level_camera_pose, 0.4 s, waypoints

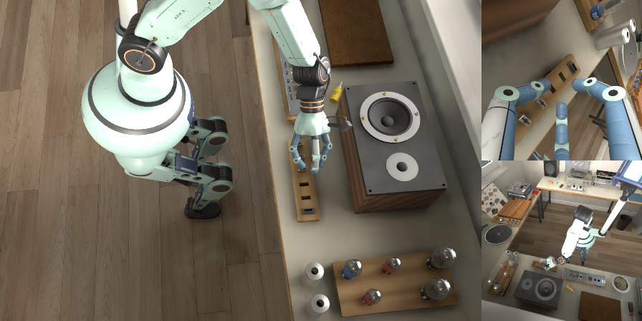R 168 1110 516, 5 72 -69, -84 -35 -42, 37, tips 0 -26 147, 23 13 147, -23 13 146. Base. Camera 1202, -2 90 43, 100 2 0
R542777379505572431416465458037t500500500i500500500m500500500 B500500500

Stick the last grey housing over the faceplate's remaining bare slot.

R543781356505571430416464458037
